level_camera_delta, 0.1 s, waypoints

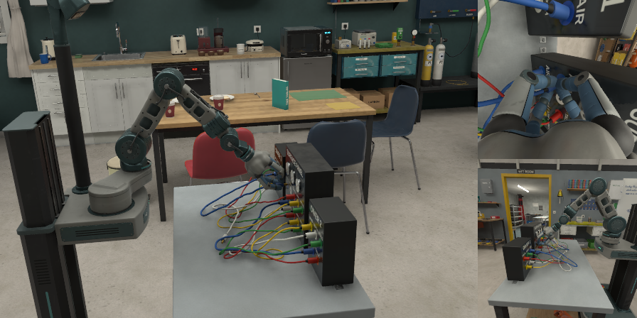R 131 713 1672, 70 70 13, 61 -50 -61, 4, tips 0 -13 155, 7 0 152, 0 10 153, -25 0 160. Base. Camera 862, -1 35 94, 100 3 0

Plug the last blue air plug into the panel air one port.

R506498499500500499496t500526483i469500474m500468474r552500461 B500500500
